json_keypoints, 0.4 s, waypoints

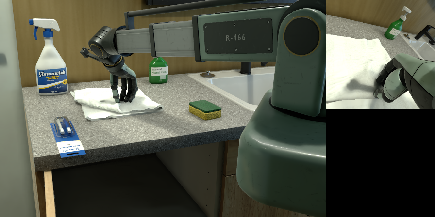R 651 -368 23, 3 4 -100, -11 -99 -4, 15, tips 15 32 124, 21 62 125, 4 62 125, -13 63 122. Camera 56 682 419, 36 -87 -34, -92 -39 2
{"arm": {"points": [646.7, -372.0, 142.4, 652.8, -350.0, 23.2, 648.8, -385.1, 21.8], "thumb": [14.9, 31.7, 124.4], "index": [20.9, 62.2, 125.3], "middle": [3.8, 61.9, 125.4], "ring": [-12.7, 62.9, 121.5]}}

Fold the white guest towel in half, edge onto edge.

{"arm": {"points": [647.7, -364.5, 138.5, 653.8, -338.0, 19.3, 648.6, -384.0, 17.8], "thumb": [14.9, 24.4, 124.3], "index": [21.0, 69.2, 125.2], "middle": [3.8, 68.8, 125.1], "ring": [-12.7, 68.1, 121.5]}}
